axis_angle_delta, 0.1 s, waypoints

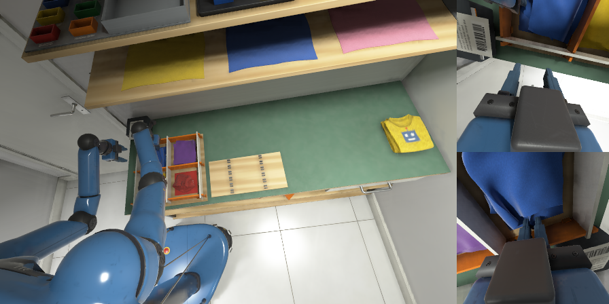R 624 14 26, 5 10 -99, 9 99 11, 12. L 560 143 114, 14 -6 -99, -99 -2 -14, 49. Base. Camera 114 -463 1044, 39 7 -92, -8 -99 -11

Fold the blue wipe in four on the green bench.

right position: 0.0 -0.6 0.3; rotation: 1.00 -0.02 0.09 10.4; gripper: 0.6
left position: 1.1 -3.4 -1.7; rotation: -0.89 0.45 -0.07 7.5; gripper: 4.6
base: 0.0 0.1 0.0
